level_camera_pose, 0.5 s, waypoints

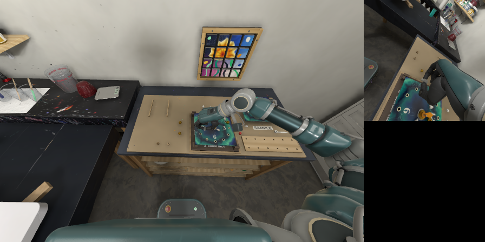R 105 493 309, 0 100 0, -99 0 17, 2, tips 17 34 106, 19 57 107, 7 45 63, -10 42 56, -22 42 51. Base. Head 0 54. Camera 1454, 0 81 59, 100 0 0
R526623327500600500401500517002t500500500i500500500m500500500r500500500l500500500 B500500500 E500500

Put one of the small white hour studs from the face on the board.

R526623327500600500401500517000t501506497i501493497r500499501 B502482498
